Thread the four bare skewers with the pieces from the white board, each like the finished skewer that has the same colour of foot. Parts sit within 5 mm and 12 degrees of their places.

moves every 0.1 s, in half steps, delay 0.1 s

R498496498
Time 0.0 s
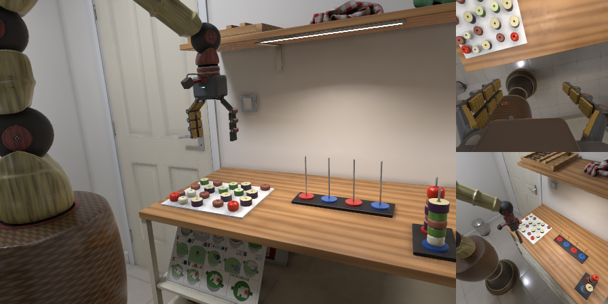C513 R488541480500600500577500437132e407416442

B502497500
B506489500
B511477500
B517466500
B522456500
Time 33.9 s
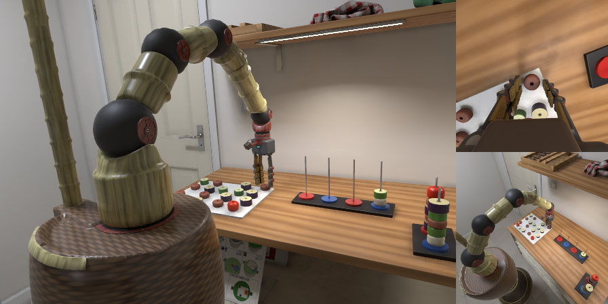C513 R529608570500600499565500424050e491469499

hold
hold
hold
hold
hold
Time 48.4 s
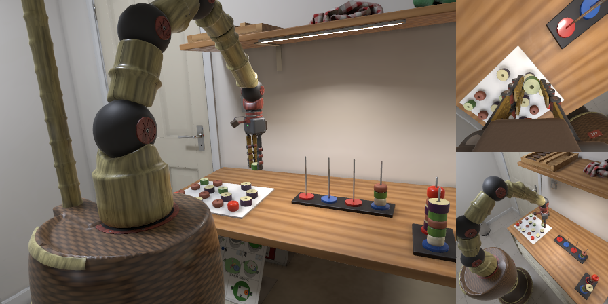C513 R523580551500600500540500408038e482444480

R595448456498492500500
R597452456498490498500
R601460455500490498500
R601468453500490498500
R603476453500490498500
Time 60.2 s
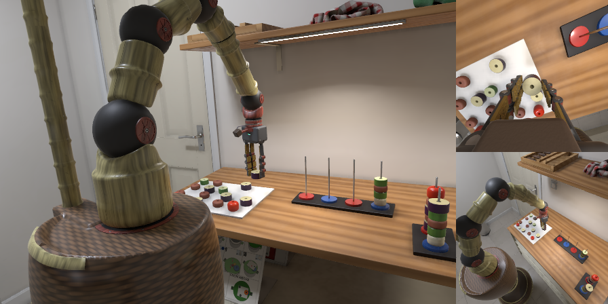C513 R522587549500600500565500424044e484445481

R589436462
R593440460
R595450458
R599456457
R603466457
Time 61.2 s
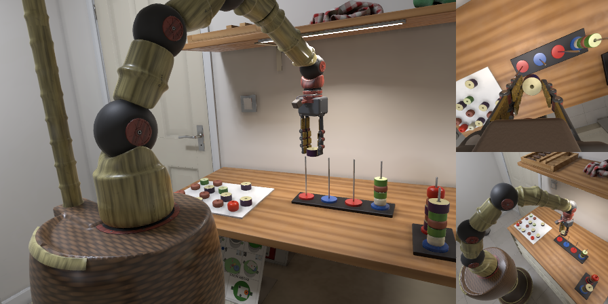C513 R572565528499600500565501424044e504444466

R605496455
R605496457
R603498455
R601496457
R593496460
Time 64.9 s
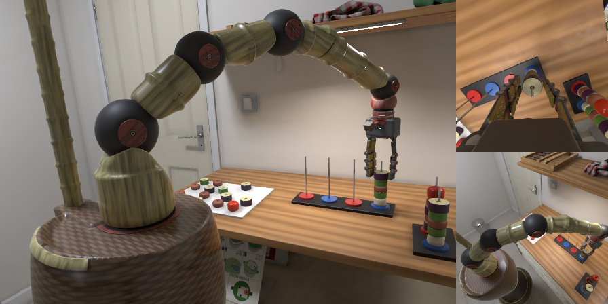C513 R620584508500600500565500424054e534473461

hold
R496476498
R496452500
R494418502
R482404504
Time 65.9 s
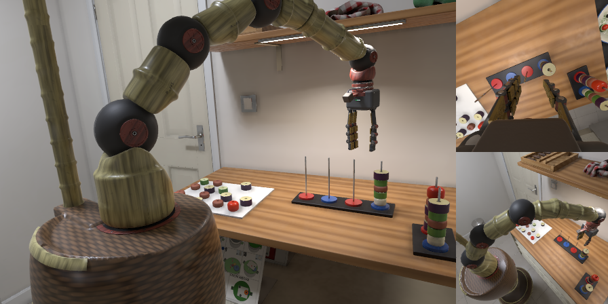C513 R605561517502600501565500424054e522455462

R397496557504500496500
R397496557504500496500
R395496559504500496500
R395496557506500496500
R397496557506500496500
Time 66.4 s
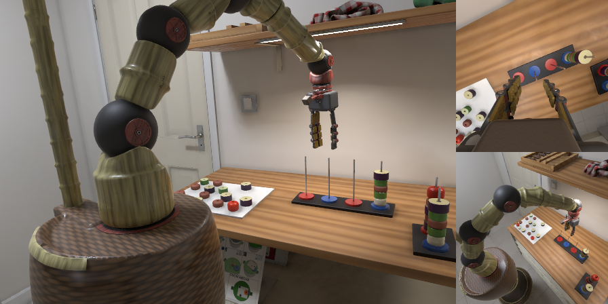C513 R578561533507600505564499423054e505444466

R399500557506500498500
R399506557506500498500
R401514555504500496500
R401516555506498496500
R401526555506498496500
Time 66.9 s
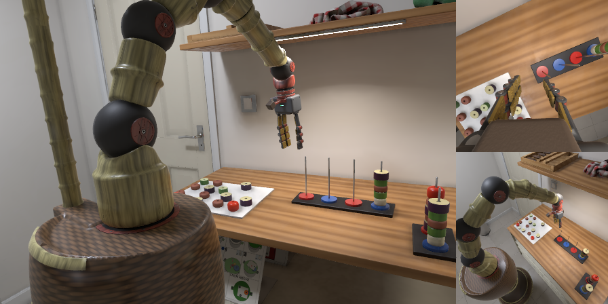C513 R552564549512599509564499423054e491439471

R405532552506500496500
R409540550506500496500
R411546548506500496500
R411550548
R413556548506500498500
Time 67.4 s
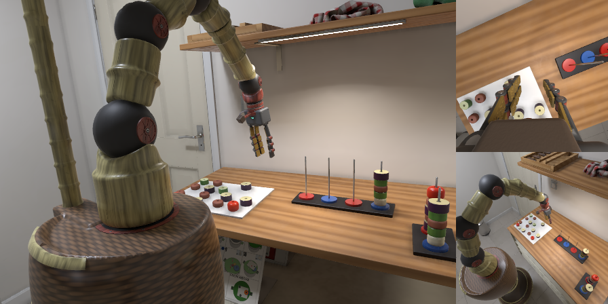C513 R528575564516598513564499423054e480441479

R419560546506500496500
R425566540
R441572530504498498500
R463572521506498498500
R482560506
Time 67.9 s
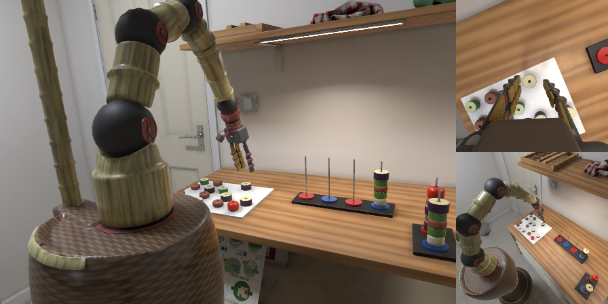C513 R509593575519597515565499424054e472451490

R496540500
R502518496502500500500
hold
hold
hold
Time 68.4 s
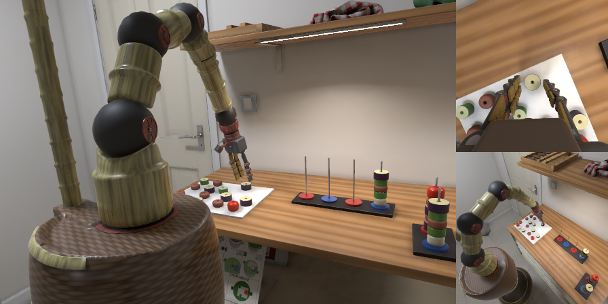C513 R508601576520597517565500424054e472457494

R500498498
hold
R502498496
R504496496
hold
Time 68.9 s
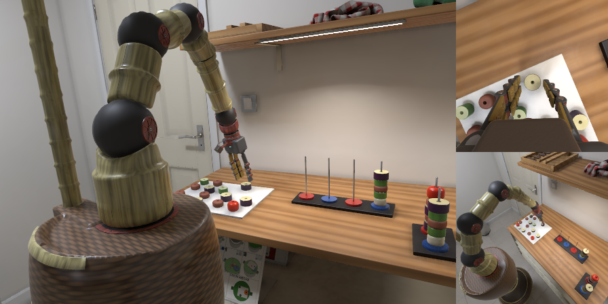C513 R508601576520597517565500424054e472457495

hold
R500496496
hold
R500506496
R500522498
R500534498500500500492
R502536498
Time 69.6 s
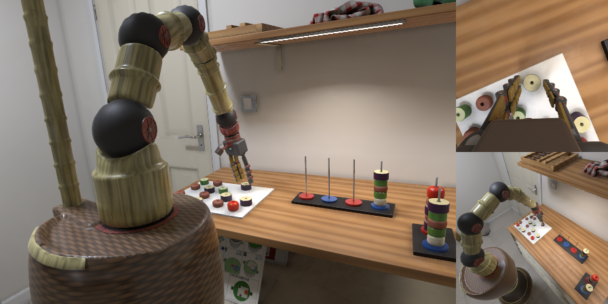C513 R508604576520597517565500424054e472459495

R500524498
R500508496
hold
hold
hold
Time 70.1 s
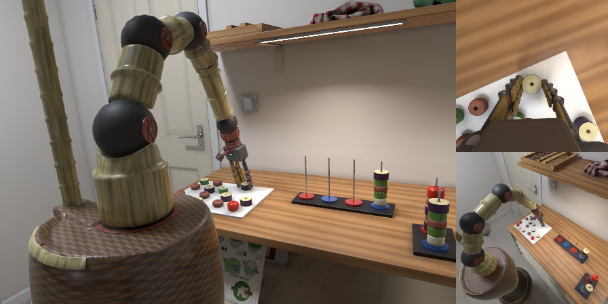C513 R508609576520597517565500424046e473462497

hold
hold
hold
R500496498500500500497
hold
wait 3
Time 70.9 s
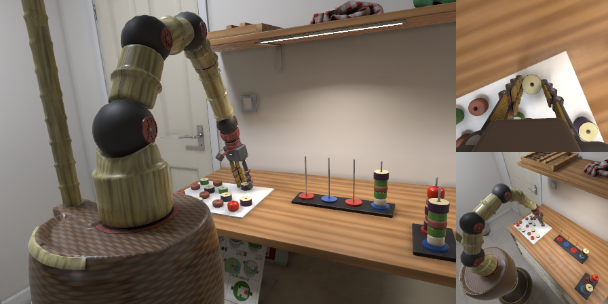C513 R508609576520597517565500424045e473462498

hold
hold
R500496496
hold
R500494496
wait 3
R500480496
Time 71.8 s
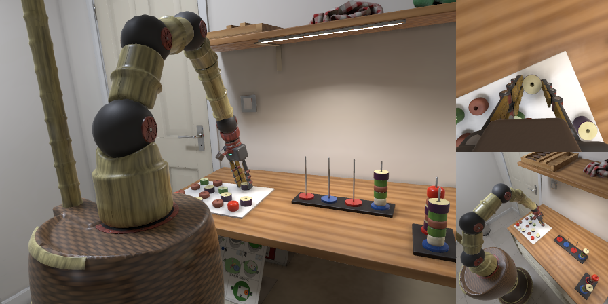C513 R508609576520597517565500424043e473462497

R504458494
R516432488
R531418477
R549412469
R559414462
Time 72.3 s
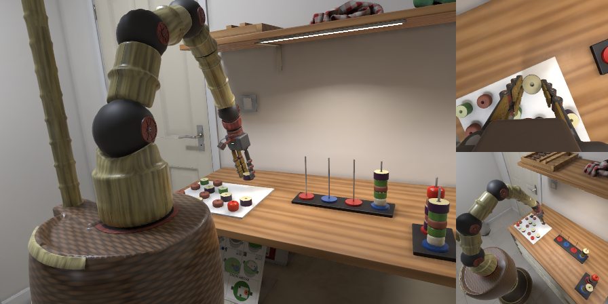C513 R512595573520596517565500424043e473454492

R567420458
R569424456
R573430456
R575436452
R579442448
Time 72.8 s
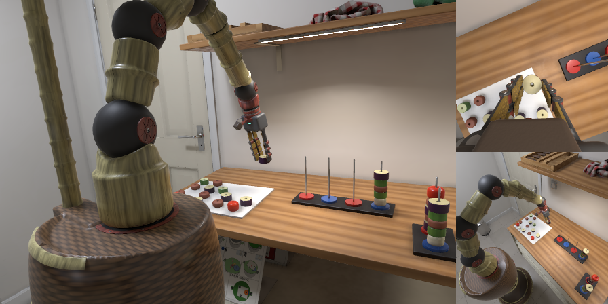C513 R530576562520597517565500424043e478442479

R583446446
R587458444
R589466444
R591476444
R591482444
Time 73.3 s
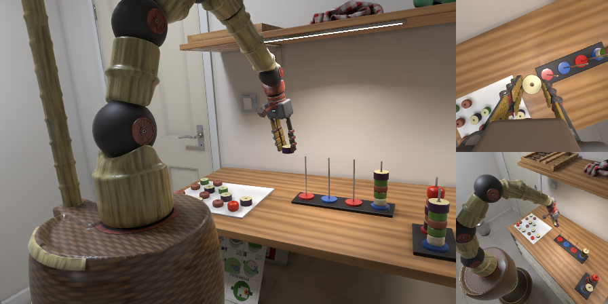C513 R552565548519597517565501424043e486437468

R593490442
R593494442
R593496440
R593496442
R593496442
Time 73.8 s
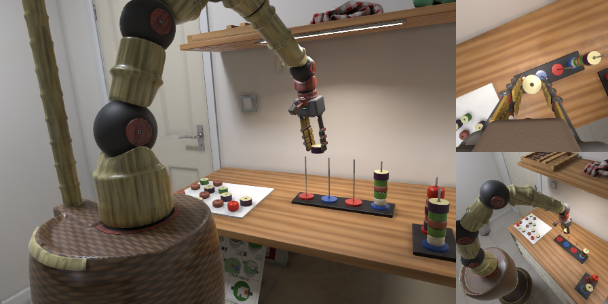C513 R577563533519597517565501424043e496438462

R591496442
R581498446
R569496454
R549496469
R531496479
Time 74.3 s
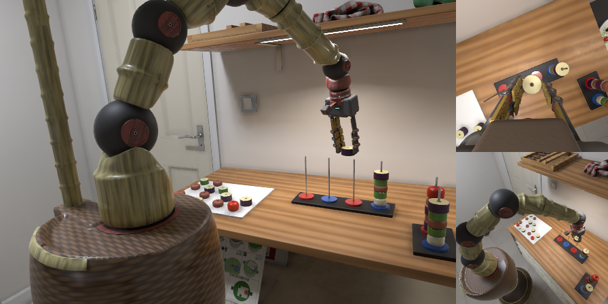C513 R598563519519597517565501424043e508443457

R514496490
hold
hold
hold
hold
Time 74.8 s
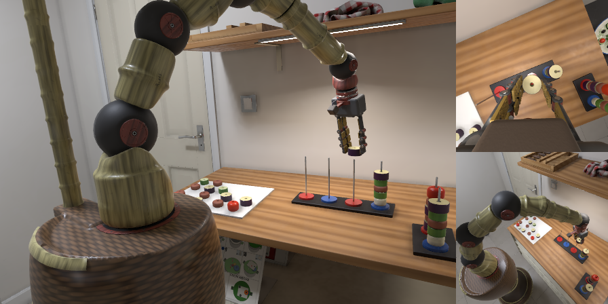C513 R602564517519597517565500424043e510444456

hold
R494498500
hold
R494496500
hold
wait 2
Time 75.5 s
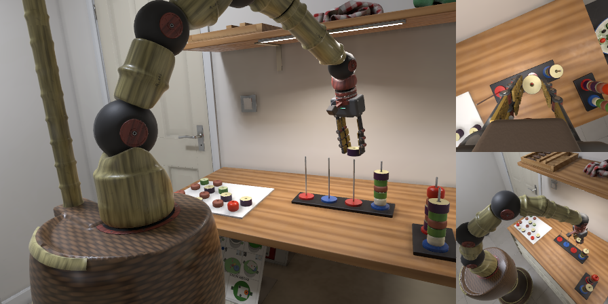C513 R601564518520597517565500424043e510444456

R498508498
R496522498
R496534498
R498540500
R498560500
R498580500
